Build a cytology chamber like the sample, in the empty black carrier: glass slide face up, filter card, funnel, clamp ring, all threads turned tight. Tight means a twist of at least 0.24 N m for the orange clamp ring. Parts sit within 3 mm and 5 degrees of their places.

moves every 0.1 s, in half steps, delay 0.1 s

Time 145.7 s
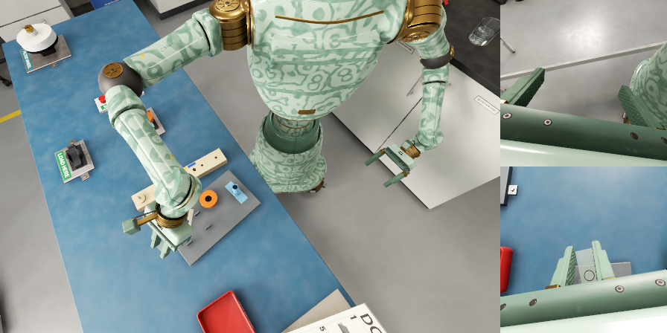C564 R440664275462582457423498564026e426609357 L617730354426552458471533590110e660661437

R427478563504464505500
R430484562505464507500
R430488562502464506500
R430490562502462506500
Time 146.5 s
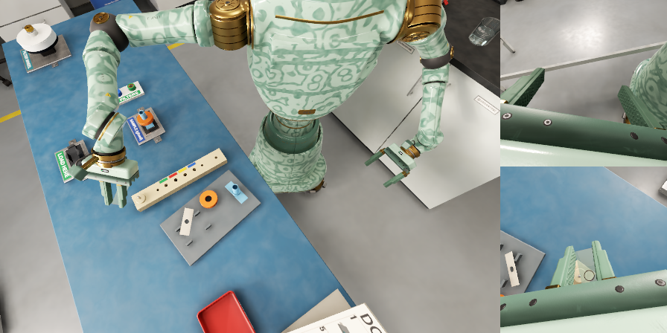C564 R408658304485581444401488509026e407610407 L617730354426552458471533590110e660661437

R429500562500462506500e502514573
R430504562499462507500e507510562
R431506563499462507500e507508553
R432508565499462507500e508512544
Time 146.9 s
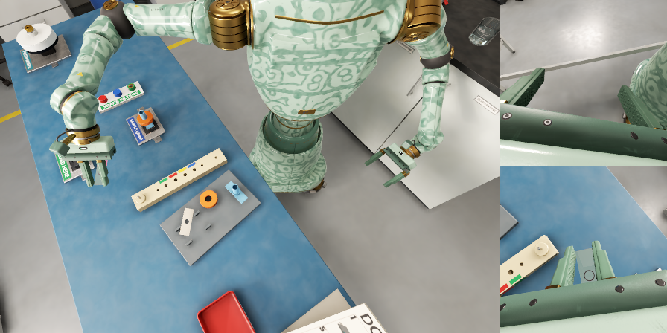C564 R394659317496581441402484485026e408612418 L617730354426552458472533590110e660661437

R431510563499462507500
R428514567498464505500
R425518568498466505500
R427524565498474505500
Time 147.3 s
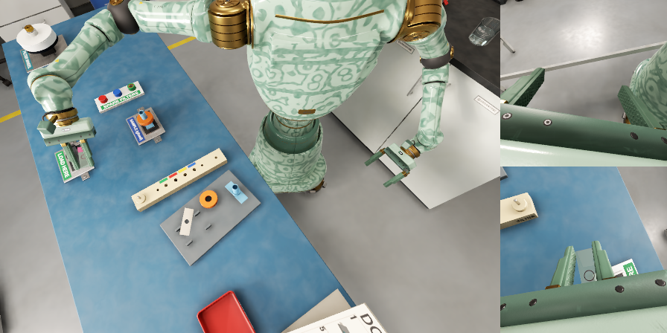C564 R379661331509580440411480460026e410614426 L617730354426552458472533590110e659661437

R434528560500482504500
R447530548500488504500e500510494
R463526535e497512493
R480516519
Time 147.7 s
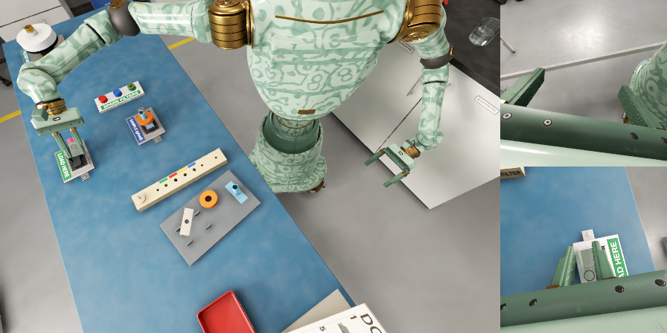C564 R366668343515579441417477449026e410615425 L617730354426552458471533590110e660661437

hold
R500500500
hold
hold
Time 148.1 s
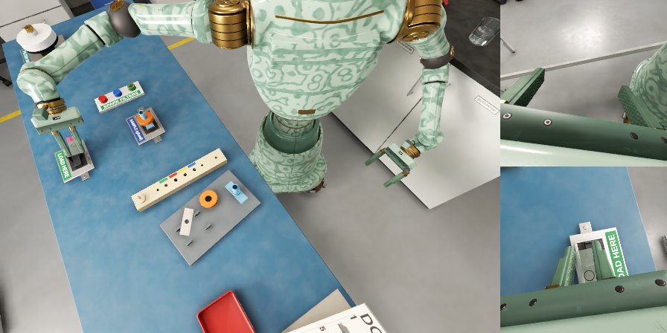C564 R364669344514580441417477449026e410616425 L617730354426552458472533590110e660661437

hold
R490500482502498499500
R482500466
R486504471
R496508491
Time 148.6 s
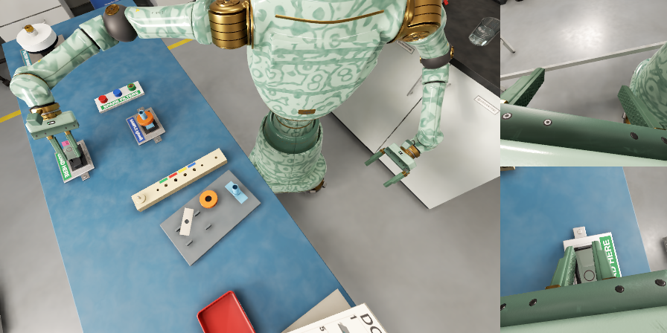C564 R362669340516580442417478448026e409615419 L617730354426552458471533590110e660661437

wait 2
R500500500
hold
R500500500
R500508500
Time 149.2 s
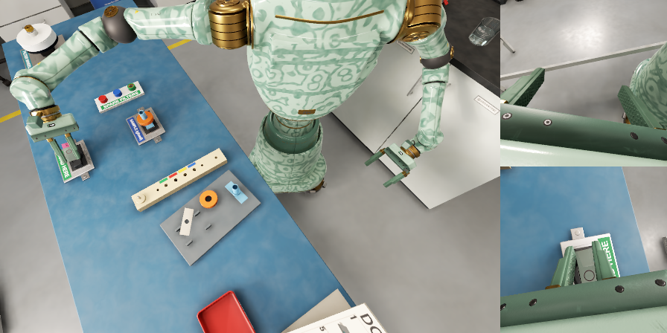C564 R362670340515580442417478448026e408615417 L617730354426552458472533590110e660661437

R499516498500498500500
R499514498
R500510500
R501510502
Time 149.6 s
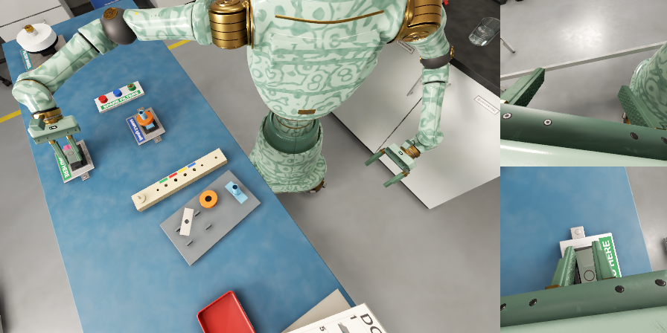C564 R362673339516580442418478447026e408615416 L617730354426552458471533590110e660661437

R501510502501500497500
R501510502506500489500
R501510502513500479500
R501512502518500475500
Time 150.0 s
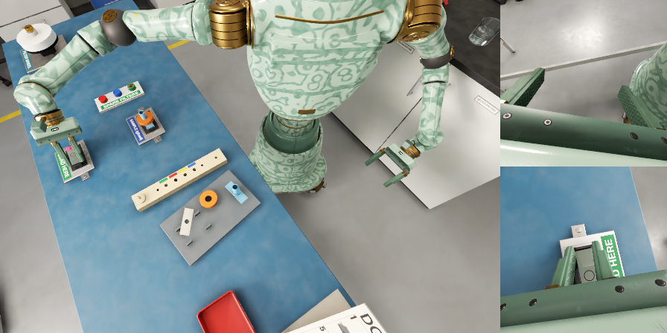C564 R362675340519580443417482447026e408615413 L617730354426552458472533590110e660661437

R499512498517500478500
R498504496
hold
hold
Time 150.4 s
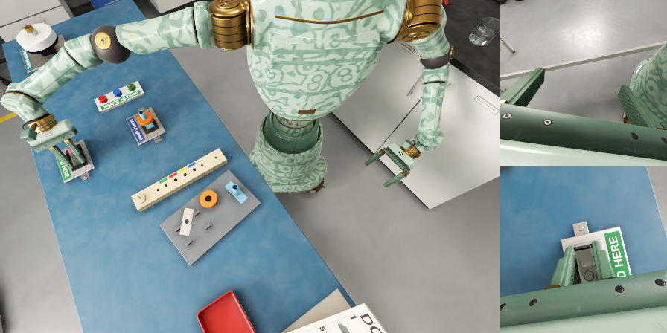C564 R362677339531582452416500446026e409613394 L617731353426552458472533590110e660661437

R500498500
R499500498500500500510
R500500500500500500507
hold
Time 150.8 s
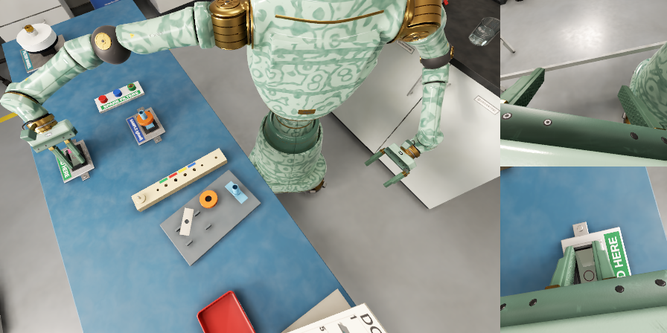C564 R362677339531582452416500446036e409613394 L617730354426552458471533590110e660661437

hold
R500494500
R502474499
R510454498501502497506
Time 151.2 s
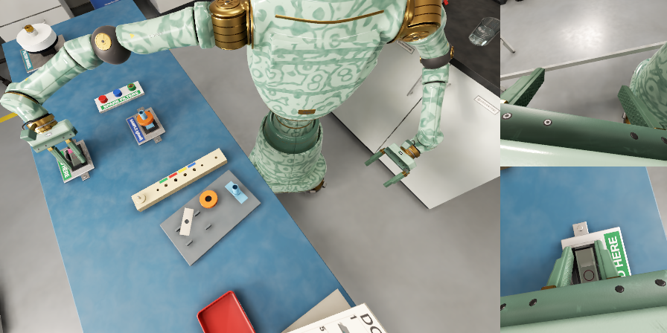C564 R362676339531582452416500446033e408612396 L617730354426552458471533590110e660661437

R528450488501510497500e491504577
R545450477500518500500e495510593
R552452469501526502510
R566464461501542502500
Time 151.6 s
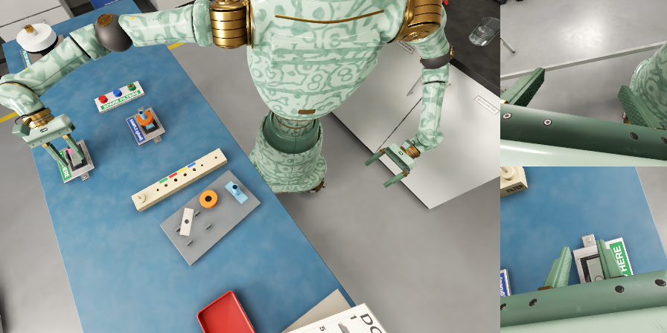C564 R369666335526582449411501455048e408614413 L617730354426552458471533590110e659661437

R577474455502556499510
R580478453500564500500
R581484455500568500509
R582490457501570497500
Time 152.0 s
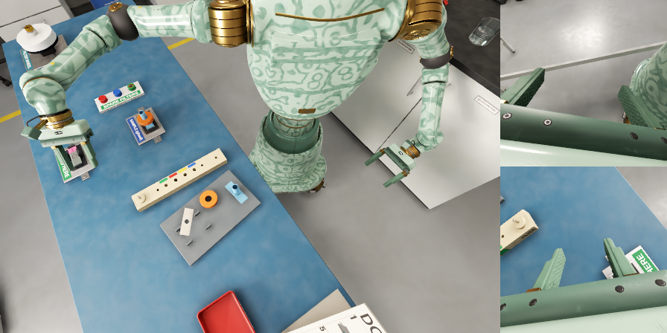C564 R384660326502583444400499495068e409616424 L617730354426552458471533590110e659661437

R584494456501572497509
R584496456499574498500e491488441
R583496459499574498507
R581498460502576499500
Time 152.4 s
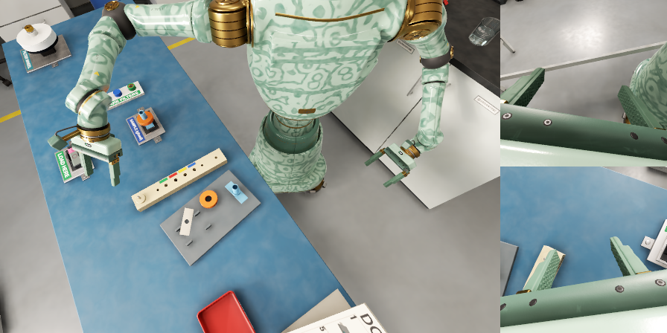C564 R402659317473583451412500548084e408612412 L617731354426552458472533590110e660661437

R581498462500574500500 L500498500
R585502465500574500500
R587506464502574499500
R589510463502574499500e560474347
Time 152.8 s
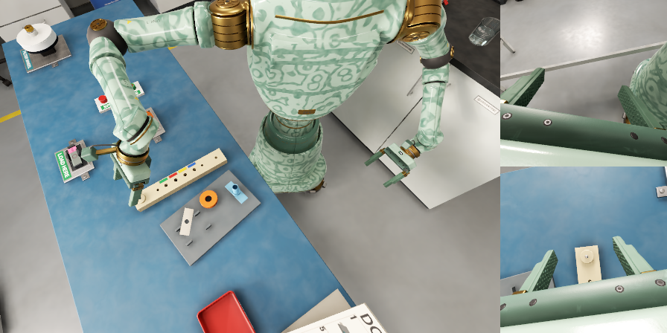C564 R417658309454583469444500583083e410608390 L617730354426552458472533590110e660661437

R593512463502572499500e576468355
R595514463499562498500e583470377
R593518463499546498500e587472397
R578522468500528500500
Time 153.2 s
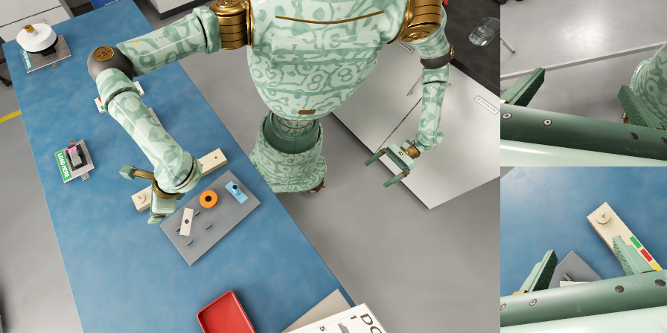C564 R440662300446584499498500600083e429601354 L617730354426552458471533590110e660661437

R558522473500512500500
R533516486
R511506495499500498500
hold
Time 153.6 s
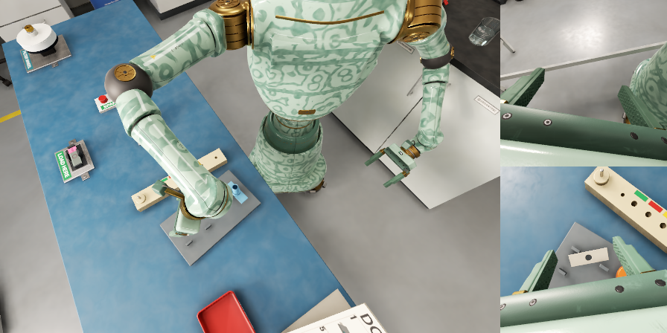C564 R450666295446584504507499600083e437602347 L617730354426552458471533590110e660661437

hold
R496520502
R494542502e498516501
R493546503e500512500
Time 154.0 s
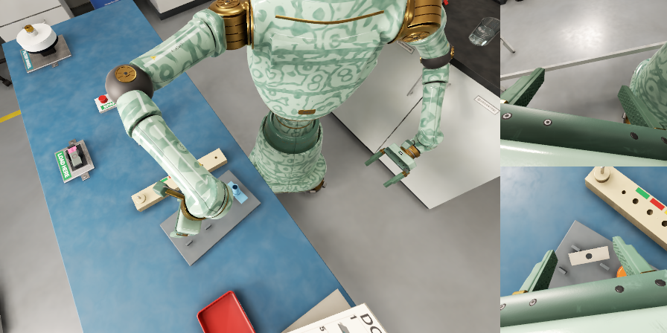C564 R450667295446584504507500600083e436603347 L617730354426552458471533590110e660661437

R494538502
R496530502497500499500
R499522503
R499510503
